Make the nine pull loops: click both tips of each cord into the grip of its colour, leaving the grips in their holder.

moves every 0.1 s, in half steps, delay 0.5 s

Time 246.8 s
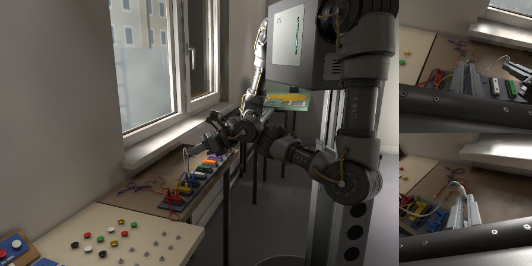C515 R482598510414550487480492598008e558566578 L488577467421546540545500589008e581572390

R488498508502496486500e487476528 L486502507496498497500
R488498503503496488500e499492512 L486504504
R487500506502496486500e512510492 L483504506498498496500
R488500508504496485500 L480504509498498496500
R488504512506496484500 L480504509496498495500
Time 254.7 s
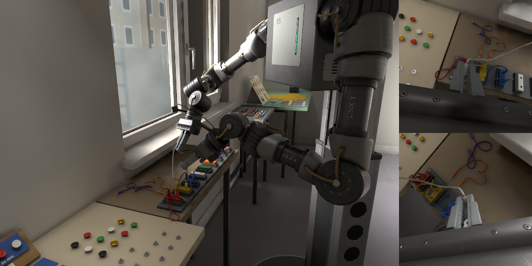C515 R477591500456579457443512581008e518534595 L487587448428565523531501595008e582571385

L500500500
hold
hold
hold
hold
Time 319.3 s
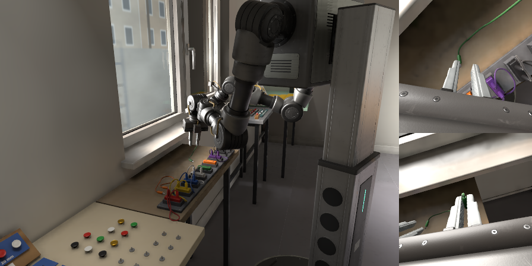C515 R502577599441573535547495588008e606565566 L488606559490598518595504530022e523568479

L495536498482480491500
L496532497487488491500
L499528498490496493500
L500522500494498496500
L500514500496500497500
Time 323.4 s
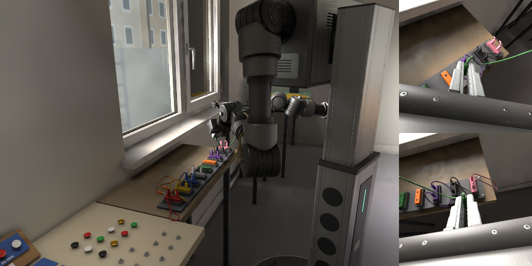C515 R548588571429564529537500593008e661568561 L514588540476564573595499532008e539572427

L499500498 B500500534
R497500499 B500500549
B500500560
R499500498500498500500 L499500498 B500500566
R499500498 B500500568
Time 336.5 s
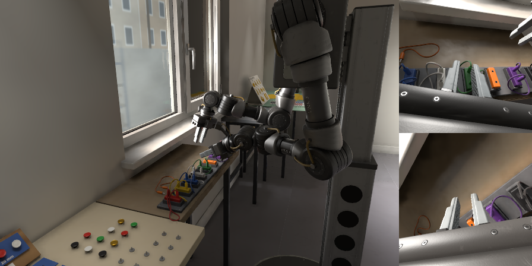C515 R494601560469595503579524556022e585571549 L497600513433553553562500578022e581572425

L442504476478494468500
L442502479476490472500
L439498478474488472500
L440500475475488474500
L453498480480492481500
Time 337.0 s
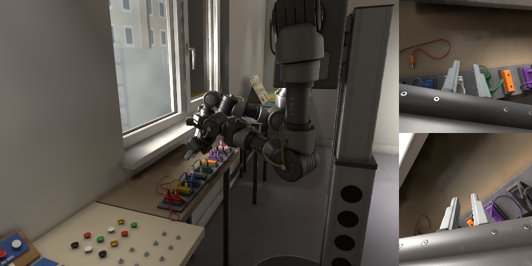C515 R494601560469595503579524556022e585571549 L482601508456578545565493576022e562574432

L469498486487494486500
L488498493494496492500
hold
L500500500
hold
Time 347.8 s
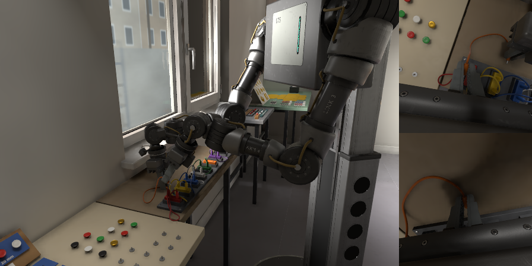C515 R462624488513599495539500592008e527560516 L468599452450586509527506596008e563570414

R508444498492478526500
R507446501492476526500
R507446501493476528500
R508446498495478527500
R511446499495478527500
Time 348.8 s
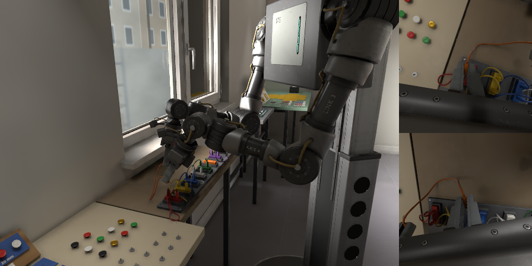C515 R465598488473595486507517598008e546570527 L468599452450586509527506596008e563570414

R557488493494478529500 L579476470510502522500
R557488493493478528500 L590472465512502525500
R554490493493478528500 L590472467512502525500
R554490493493478528500e564490567 L587474468511502524500e627496456
R548490495495480527500e555488565 L579476470509502520500e616488459
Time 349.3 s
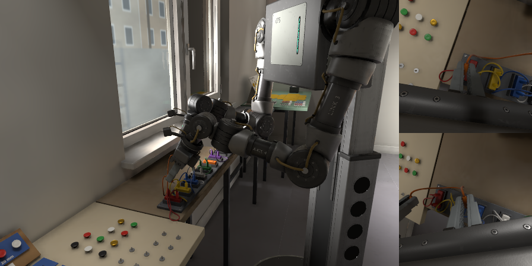C515 R477591487453584473481520596008e565574537 L475596449445583512527504596008e572572409

R536492496496486520500 L554482479507500514500
R521496497496492511500 L530490488504500509500
R508498498 L510498493
L501500497
hold
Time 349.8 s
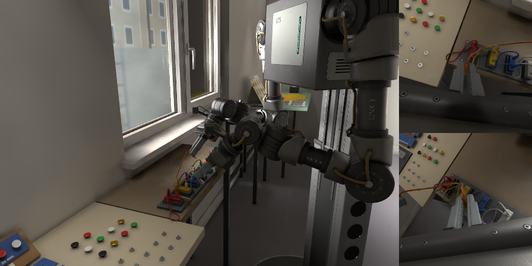C515 R491588485440568458457517589008e583573554 L498589441429568520528501596008e604573396

R500500500501500502500
hold
hold
hold
hold
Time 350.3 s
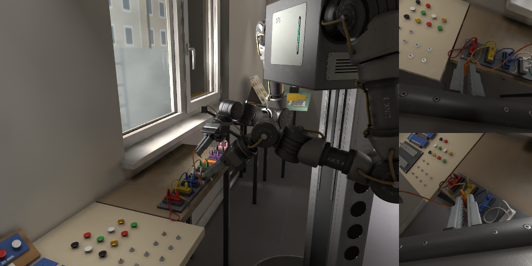C515 R494588485438564455454516587008e586572557 L502588439427564522528500596008e610571393

hold
hold
B500500496
B500500487
B500500475
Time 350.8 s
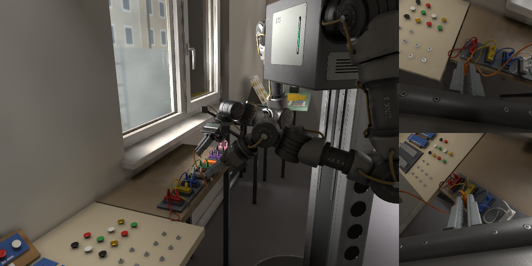C515 R494588485438564455453516587008e587572556 L502588439427564522528500596008e610571393

L499500503 B500500463
R501500502 B500500453
B500500444
R501500502 B500500438
B500500432
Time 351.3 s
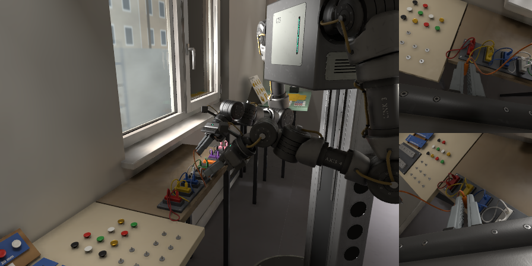C515 R494588488436564458457516589008e590572557 L501588443427564524532500595008e606571393

B500500428
L501498502 B500500423
R501500502 B500500423
B500500423
L500500500 B500500427
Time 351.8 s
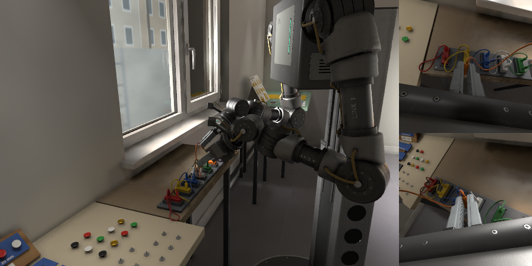C515 R499588511428564472477516596008e607572557 L495588465434564539552500586008e588571394

B500500430
B500500435
B500500442
B500500450
B500500459
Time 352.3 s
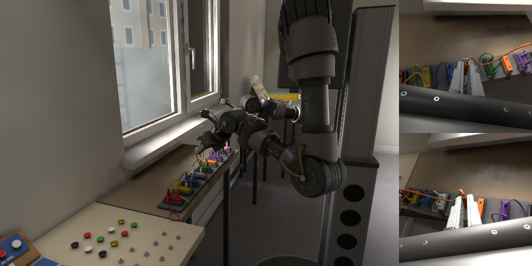C515 R513588539423564494506516599008e630572552 L496588496449564557574500567008e564572402

R497500499 L499500498 B500500469
B500500481
L499500498 B500500492
R499498498 L499500498
hold
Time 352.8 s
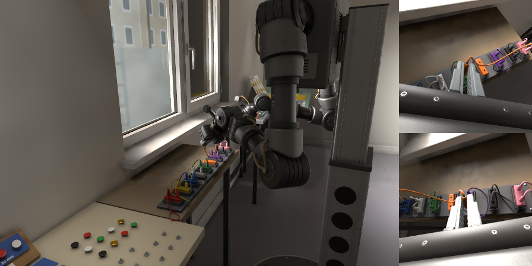C515 R528588556424564510526516595008e644572544 L502588518462564566587500550008e548572411

hold
hold
hold
hold
hold
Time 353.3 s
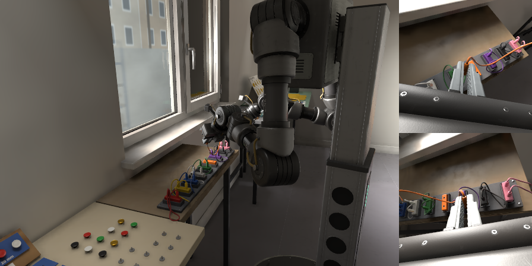C515 R530588558424564513530516594008e646572542 L503588521464564568588500547008e545571412

hold
R502504504503496505500 L502506508504498505500
R503510505507492510500 L500514515511496508500
R504518509511488519500 L501526526518492514500
R507522510514484525500 L500532533523490520500
R508524512516482525500 L499536536525488521500
R508520512516482525500 L500536538527488520500
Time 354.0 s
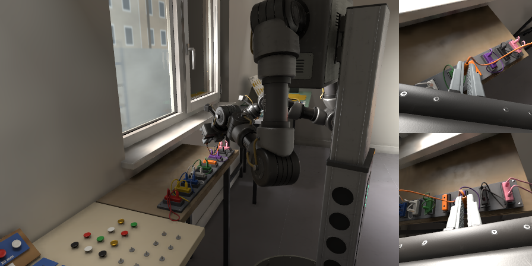C515 R530588558424564513529516594008e647572543 L503588521464564568588500547008e547572413

R507520510515484524500 L502538537529486520500
R506516508515488522500 L501536535528486518500
R503510505511492515500 L503536534527488516500
R501504502 L503532530526488514500
R500502500501500502500 L502530519519492509500
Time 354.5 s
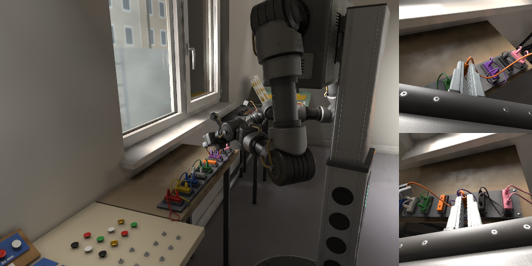C515 R531593561412547509514508599008e658568552 L503595529450544574584504554008e559572417

L501524511511496504500
R500500500 L500520504
L501518502
L500516500
L500514500
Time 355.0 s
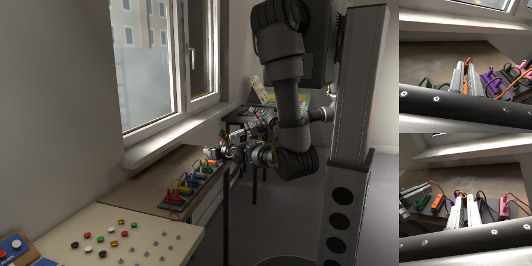C515 R532596562406534505506500600008e661566555 L503605538436517575576501565008e564573429

hold
hold
hold
hold
hold
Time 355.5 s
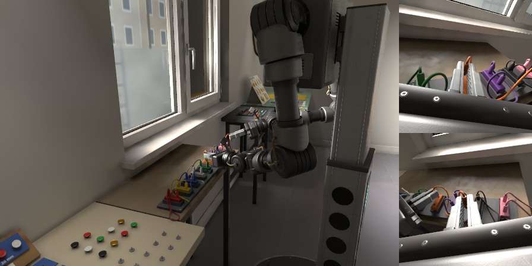C515 R532596562406534505506500600008e661566555 L503610539435514575576500565008e564573431

R499500503
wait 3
L500514500
L500522500
L500526500
L500530500
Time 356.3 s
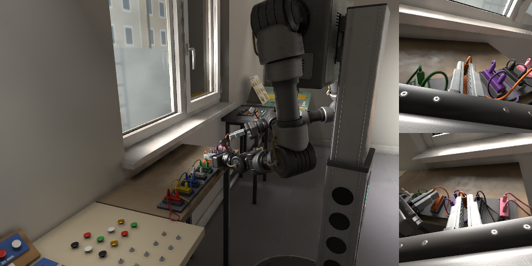C515 R532596563406534505506500600008e661566555 L503610539435513575576500565008e564573431

L498528501
hold
hold
hold
L500512500
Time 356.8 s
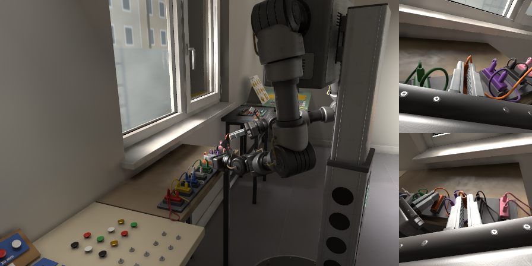C515 R533596562406534506506500600008e661566555 L503612538435511575576500565008e563573433

L500504500494500496514
L500502500
hold
hold
hold
hold
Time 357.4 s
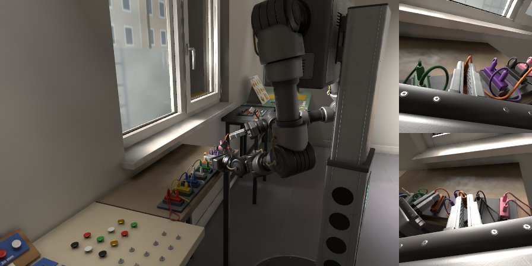C515 R532596563406534506506500600008e661566555 L503612539435512575576500565008e564573432

R498502496 L499500498
R491504485502500504500 L507496490
R480508467503498505500 L514490482498500496500
R465514444502498510500 L517468479491500491500
R451518424502500514500 L512446479483500488500
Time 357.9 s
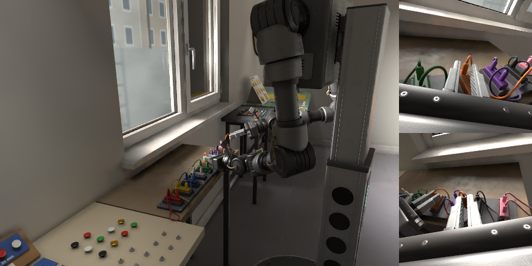C515 R532596563406534505506500600008e661566555 L503612539435514575576500565022e564573432

R445522415501500517500 L495436471479500483500
R442524419500500518500 L475440461476500482500
R442528432499500516500 L454452444475498483500
R444532447499500512500 L438466428476496482500
R461530468501500506500 L431472419479494483500
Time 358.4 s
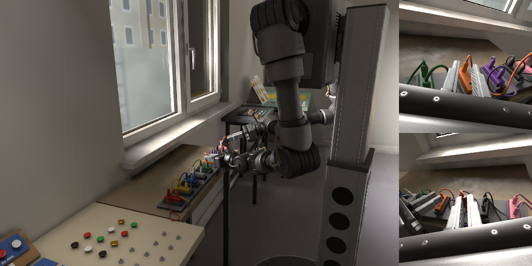C515 R527598554404529505505499600008e654569545 L506608535436520574576500565022e567572426

R480524485500500504500 L432474421481494482500
R495520498 L438476425483494482500e431496457
R501520502500500500500 L447478434485494483500e423494454
R501516502 L464486455492494488500
R500510500 L478492477495496494500
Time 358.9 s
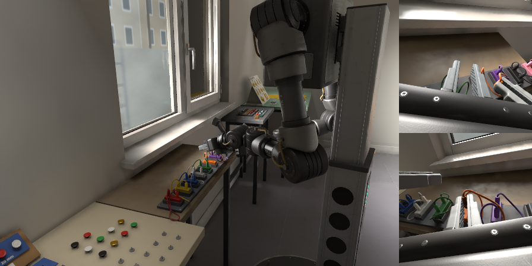C515 R512606536401515505506500600008e639573533 L496594521440545566575502567022e563571416

R501508502 L492498493
L497500499
hold
hold
hold
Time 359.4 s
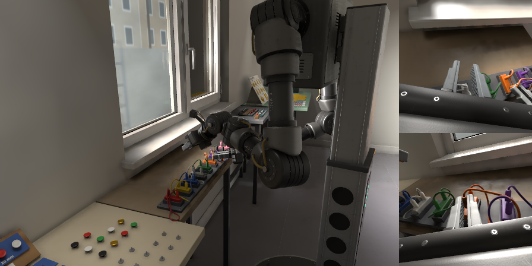C515 R510610535401513506506500600008e637573533 L482589504444561557571500570022e548570406

hold
L499500503
hold
hold
hold
R498514501
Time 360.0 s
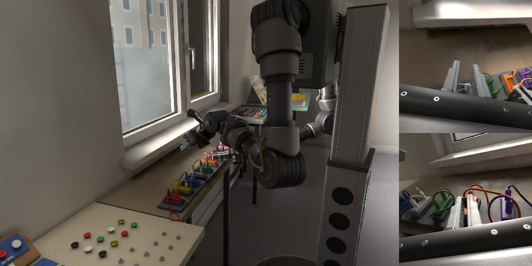C515 R510610535401513506506500600008e636573533 L482589504444562556571501570022e547570406

R500522500
R500526500
R498530501
R498526501
hold
hold
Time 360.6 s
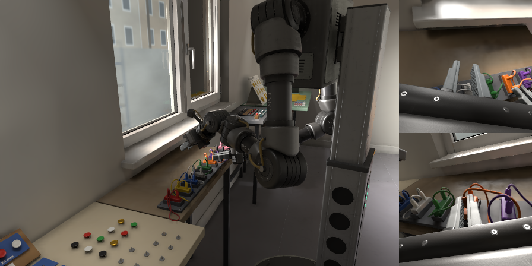C515 R510611535401512506506500600008e636573533 L482588504444562556571501570022e547570407

hold
hold
L496502502
R499518503
R499508503
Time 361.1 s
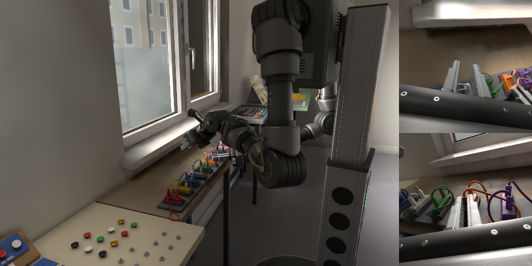C515 R510612535401510506506500600008e635573533 L482588504444562556571501570022e547570407

R501504502498500492514
R500502500
R500502500501500497500
hold
R501500502
hold
R507498501
R517494499499500498500
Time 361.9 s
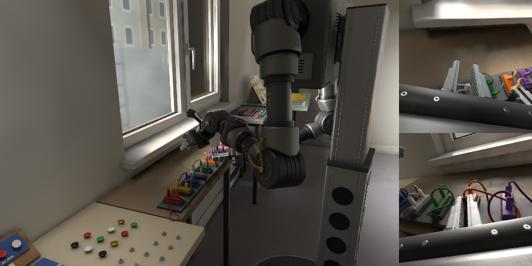C515 R510612535401514506506500600019e636574533 L481589504444562556571500570022e547570407

R523480498499500494500
R526458499499500483500
R525442511500502476500
R526438532498506472500
R529448557498512472500
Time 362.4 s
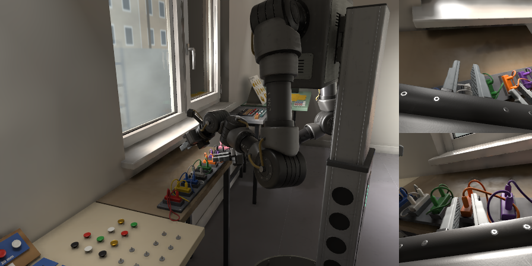C515 R511612535401514506506500600022e638573533 L481589504445562556571500570022e547570407

R538464582498518477500
R546476598499522478500
R547478601497522479500 L500500500
R547478601495524480500
R547480601493526481500
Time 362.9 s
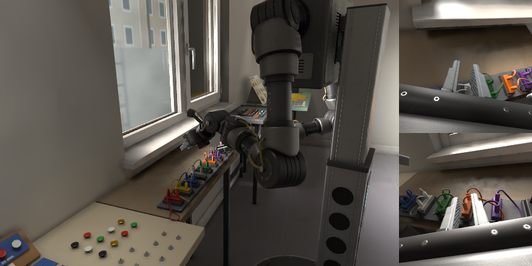C515 R518599539406532508509500600022e647571532 L482589504444562556571500570022e547570407

R546480598493526481500
R542480591492524484500
R535486570494520487500
R519492542496512491500
R508496518
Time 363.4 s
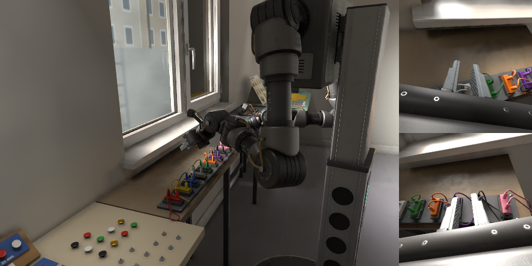C515 R530593565417551525528499596022e652570538 L482589504444562556571500570022e547570406

hold
hold
hold
hold
hold
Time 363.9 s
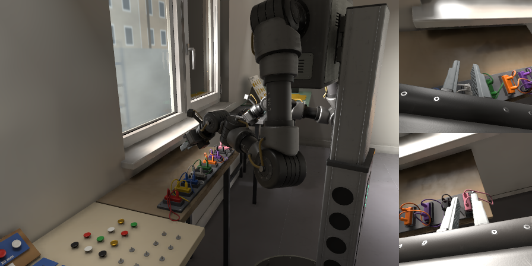C515 R539589583429562534544500590022e651570545 L482589504444562556571501570022e547570406

hold
hold
hold
hold
hold
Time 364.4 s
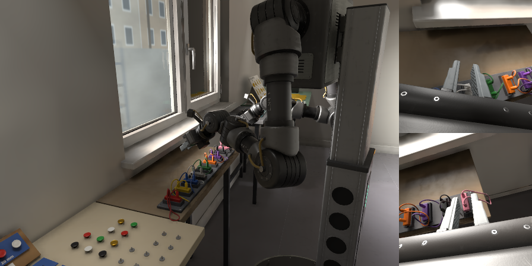C515 R539589583429562534544500590022e651570545 L481589504444562556571501570022e547570407

hold
hold
hold
hold
hold
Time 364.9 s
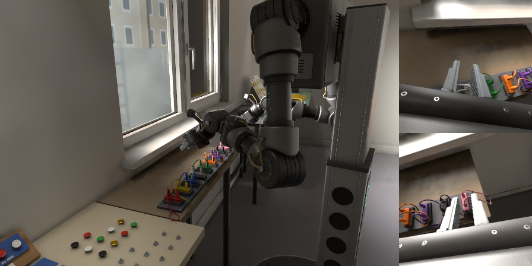C515 R539589583429562534544500590022e651570545 L482589504445562556571500570022e547570407

done
